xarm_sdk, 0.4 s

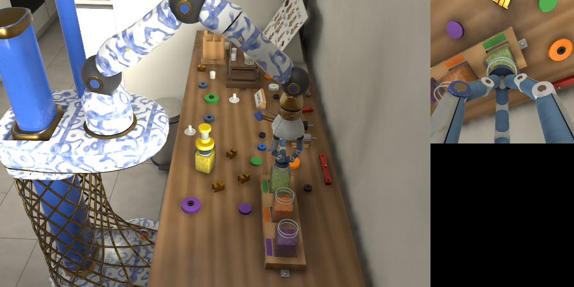R 585 -84 154, 0 0 -100, 83 56 0, 7, tips 0 -12 146, 10 6 147, -10 5 146. Base. Camera 415 -1000 943, -3 77 -63, 100 4 1
arm.set_servo_cartesian([584.7, -84.4, 154.1, -180.0, 0.0, 124.2])
arm.set_gripper_position(42)
arm.move_thumb(0.0, -11.7, 146.5)
arm.move_index(10.1, 6.1, 146.7)
arm.move_middle(-9.5, 5.3, 146.2)
base.move(0.0, 0.0, 0.0)

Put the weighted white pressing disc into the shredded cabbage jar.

arm.set_servo_cartesian([584.1, -84.6, 131.8, -180.0, 0.0, 124.2])
arm.set_gripper_position(0)
arm.move_thumb(0.0, -7.2, 144.5)
arm.move_index(4.6, 1.0, 143.2)
arm.move_middle(-5.0, 2.3, 143.6)
